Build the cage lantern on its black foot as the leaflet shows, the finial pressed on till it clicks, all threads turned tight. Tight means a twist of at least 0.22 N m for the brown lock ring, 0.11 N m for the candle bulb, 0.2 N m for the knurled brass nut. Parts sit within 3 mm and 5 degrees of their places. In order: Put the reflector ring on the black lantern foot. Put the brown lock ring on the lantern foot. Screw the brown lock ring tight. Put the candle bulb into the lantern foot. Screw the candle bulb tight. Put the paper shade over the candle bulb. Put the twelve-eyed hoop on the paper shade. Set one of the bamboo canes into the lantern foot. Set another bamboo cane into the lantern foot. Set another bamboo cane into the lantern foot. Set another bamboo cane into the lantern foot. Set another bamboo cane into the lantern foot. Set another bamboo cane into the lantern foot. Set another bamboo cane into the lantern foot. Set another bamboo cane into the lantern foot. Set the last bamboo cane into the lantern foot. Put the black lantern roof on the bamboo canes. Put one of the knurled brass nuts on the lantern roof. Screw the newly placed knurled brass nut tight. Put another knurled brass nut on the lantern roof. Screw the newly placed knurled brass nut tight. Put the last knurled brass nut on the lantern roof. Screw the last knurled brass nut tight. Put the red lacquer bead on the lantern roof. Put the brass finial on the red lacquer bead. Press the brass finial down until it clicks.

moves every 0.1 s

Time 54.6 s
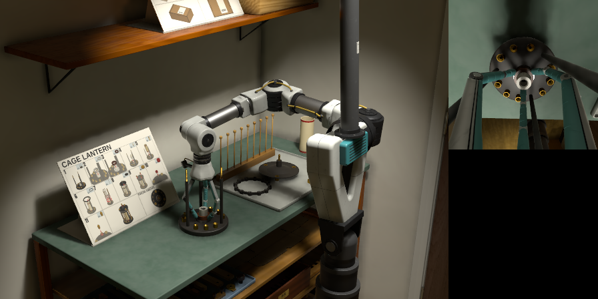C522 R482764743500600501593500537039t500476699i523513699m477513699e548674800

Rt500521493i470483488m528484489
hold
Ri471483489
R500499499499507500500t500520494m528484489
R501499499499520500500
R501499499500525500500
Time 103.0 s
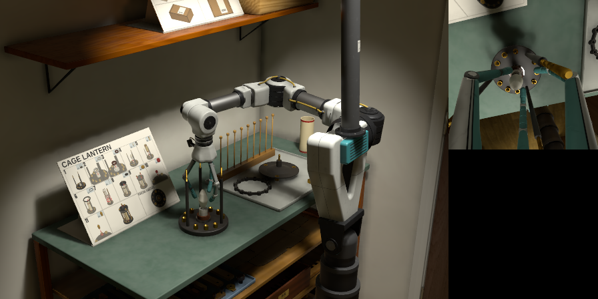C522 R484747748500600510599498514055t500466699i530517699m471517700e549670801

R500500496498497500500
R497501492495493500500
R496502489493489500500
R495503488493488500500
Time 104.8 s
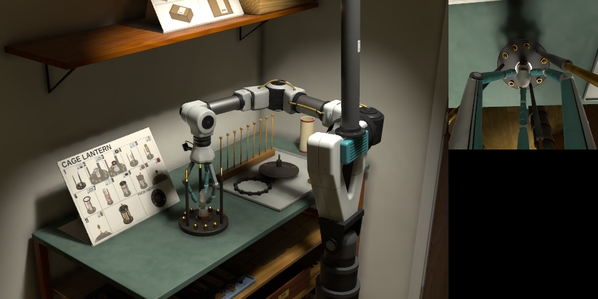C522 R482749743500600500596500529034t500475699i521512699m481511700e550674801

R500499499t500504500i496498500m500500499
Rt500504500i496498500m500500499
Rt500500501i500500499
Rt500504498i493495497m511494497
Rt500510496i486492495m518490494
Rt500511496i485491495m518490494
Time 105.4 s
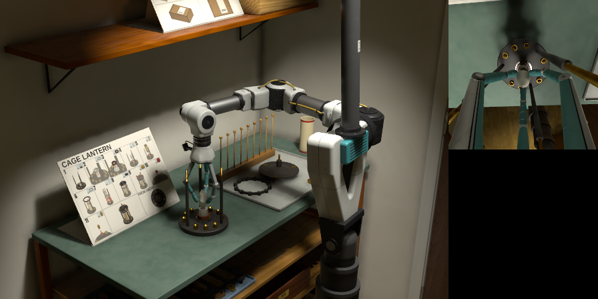C522 R482749744500600500596500529028t500480698i518510699m482510699e550674801

hold
Ri486492496
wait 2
R500499499500509500500i485492495m518490494
R500499499500519500500t500511497i484492495
R500499499500527500500
R500499499500528500500i482493494m518488494
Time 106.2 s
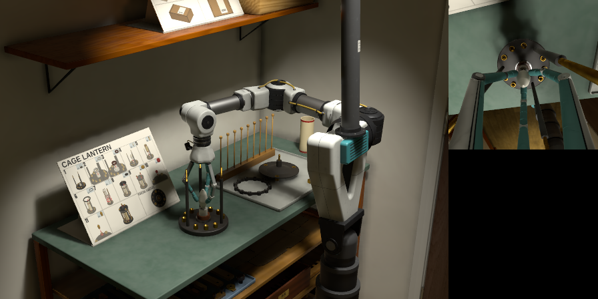C522 R482749743500600500599500514028t500480698i518509699m483512699e550674801

R500499499500521500500t500513496i479492493m519486492
Rt500514496i477492492m520484492
Ri477493492m520483492
Ri476494492m519483492
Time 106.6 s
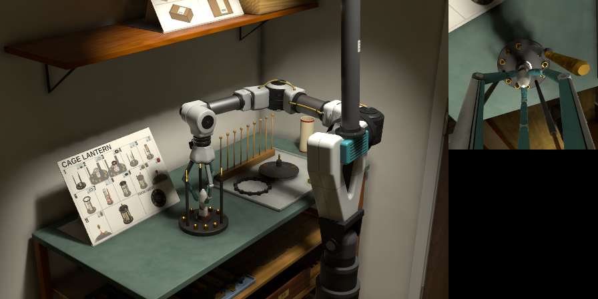C522 R482749743500600500600500496027t500481698i519508699m484512699e550674801

Rm519482492
hold
R500499499500506500500
R500499499500515500500
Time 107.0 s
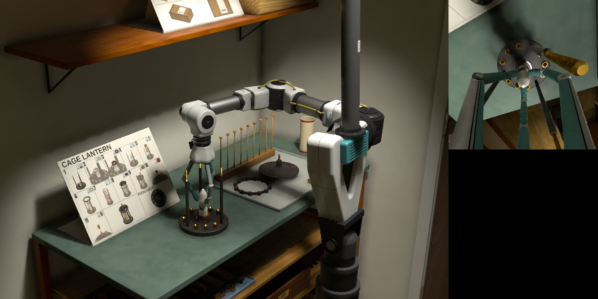C522 R482749744500600500600500495027t500481698i518509699m483512700e550674801

R500499499500519500500i476495492m519482491
hold
hold
R500499499501503500500i475496492m518480491
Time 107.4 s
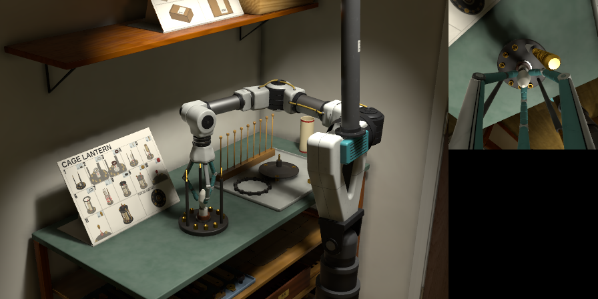C522 R482749744500600499598500479027t500481698i518509699m483512699e550674801

hold
hold
hold
R500499499500510500500i475497492
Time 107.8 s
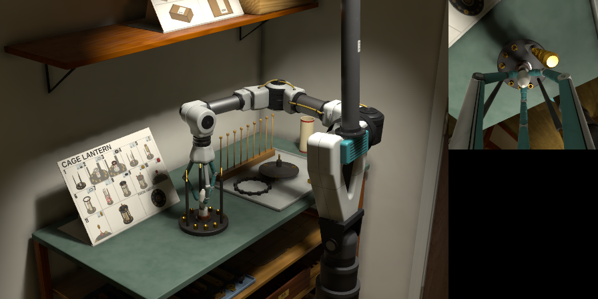C522 R482749744500600500598500478027t500481698i518509699m483512699e549674801

R500499498500518500500
R500499498500518500500
Ri474498492m517479491
hold
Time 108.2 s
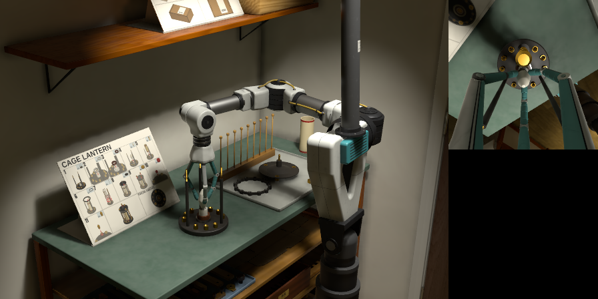C522 R482749744500600500593500463027t500481698i518508699m484513699e549674801

hold
Rt500513496i473500492m516477491
hold
Rt500507498i488498496m509489496
R500499499t500501500i501499500m500501500
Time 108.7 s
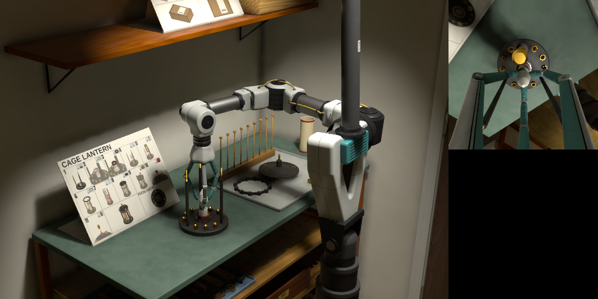C522 R482749743500600500593500462029t500480698i517512699m484513699e549674801

Rt500499500i502499500m499501500
Rt500498500i501500500m498500500
Rt500498500i501500500m498500500
R500498499t500498500i502501500m498501500
R500493499t500491500i508504500m492503500
R500483498t500485501i512506500m487505500
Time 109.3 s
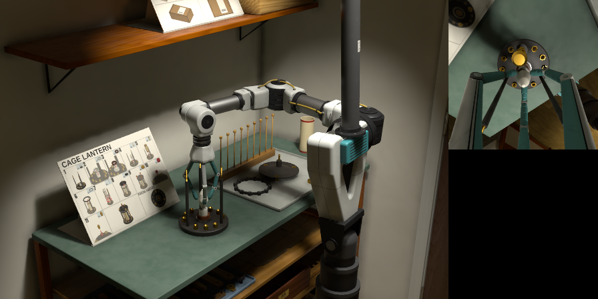C522 R482748744500600500592500462038t500475699i522514699m479515700e549674801

R500468498t500482501i515508500m484507500
R501452498t500486501i513507500m487506500
R502438501i508504500
R504428505
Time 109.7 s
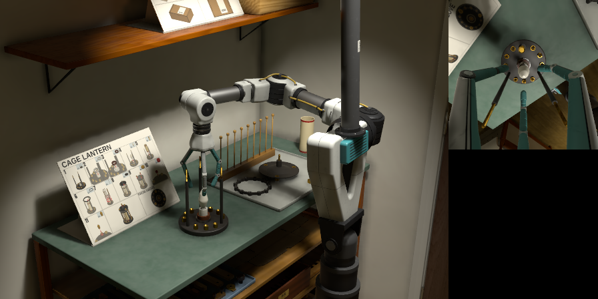C522 R482735744500600500592500462076t500455700i538522699m462523700e550667801

R510425515
R518429527
R527442542501500499500
R534460555501500498500e545479527
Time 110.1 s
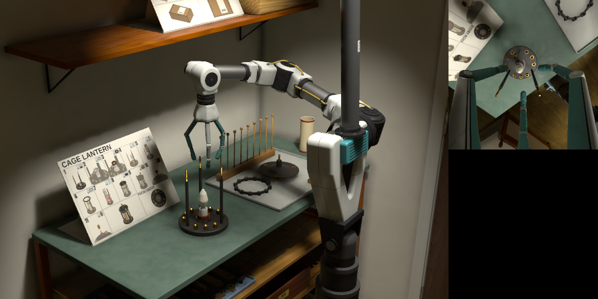C522 R487712751500600500592500462077t500455700i539523699m461523700e557656804

R539480564501500497500e554482531
R542495568501500497500e558491532
R543504569501500497500
R542510569
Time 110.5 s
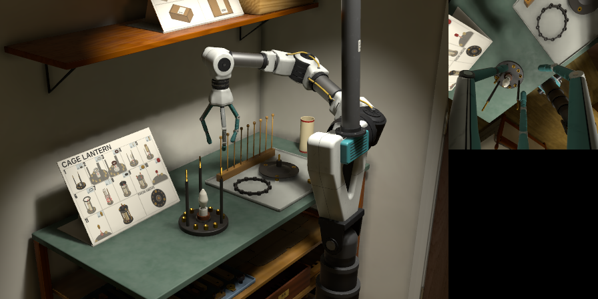C522 R500708773502600501592498462077t500455700i539523699m461523700e575652814

R542511569501500497500
R542512568
R543511568502500497500
R542511568
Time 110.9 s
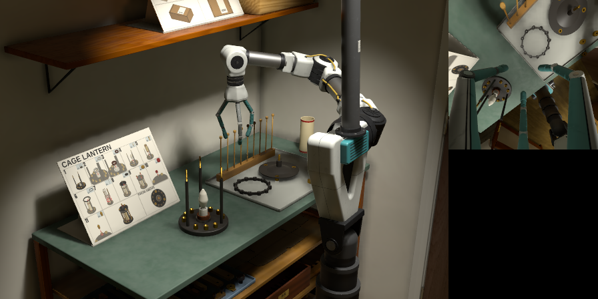C522 R515712796505600501592496462077t500455700i539523699m461523700e594657822

R543511568502500497500e552512511
R543510568e551510508
R543509568502500497500e548509506
R544509568e544509503
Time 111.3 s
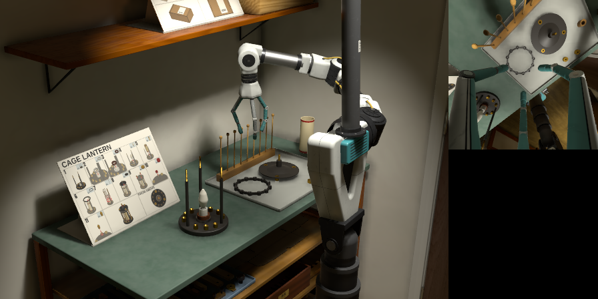C522 R529716819507600502592494462077t500455700i539523699m461523700e611661825

R544508568502500497500
R545508568
R545508568502500497500
R545507568
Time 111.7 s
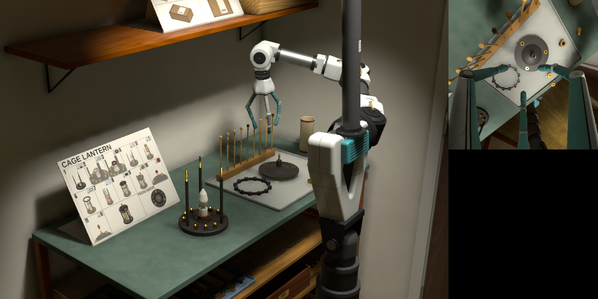C522 R544719842510599503592492462077t500455700i539523699m461523700e623664825

R545507567502500498500
R546506567502500498500
R546506567502500498500
R546505567502500497500e509501499
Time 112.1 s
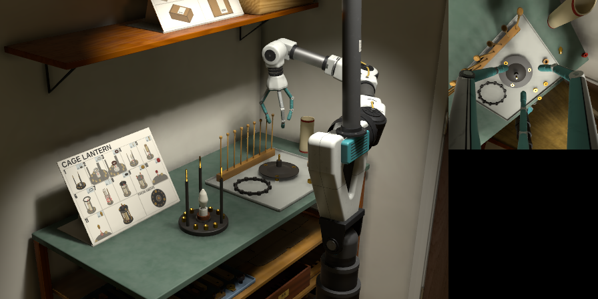C522 R558722862512599504592491461077t500455700i539523699m461523700e630666824

R546505567e503500500
R546505567502500497500e497499501
R546506566e489499502
R545505565502500498500
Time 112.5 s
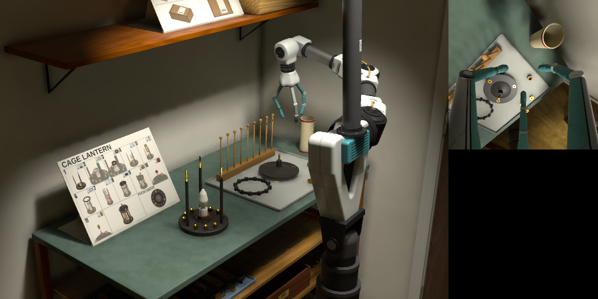C522 R575724888515599505591488461077t500455700i539523699m461523700e630666824

R541504560503500498500
R536503551
R528502540502500498500
R519501528
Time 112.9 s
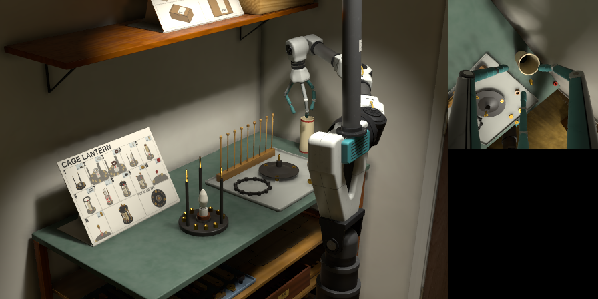C522 R588726906516598506591487461077t500455700i539523699m461523700e623665825

R512500516
hold
hold
hold
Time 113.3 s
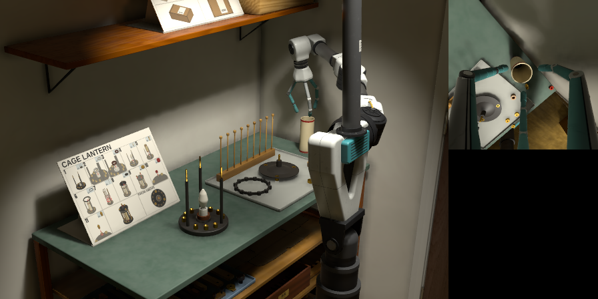C522 R591727911517598506591486461077t500455700i539523699m461523700e619665825

R500498497501500500500
hold
hold
hold
